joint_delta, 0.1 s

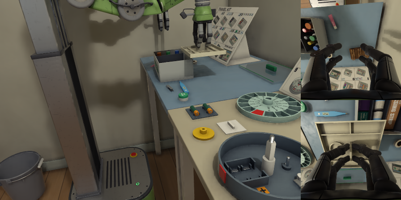R joints -9 -6 63 54 122 145 44, 514 -130 957, -2 0 -100, 5 100 0, 0, tips 18 -8 146, 18 8 146, -18 8 146, -18 -8 146. L joints 15 -31 88 56 62 -150 -48, 440 291 995, 0 -1 -100, 8 100 -1, 45, tips 19 30 147, 18 -30 146, -18 -31 146, -18 31 147. Torso joints 778. Base. Camera 167 -1030 1147, 10 91 -41, 98 -16 -11

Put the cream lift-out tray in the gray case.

R441429534547479533534499t500514493i500481491m500478488r500523488 L500504489509504495504499t500500500i500500500m500500500r500500500 T501
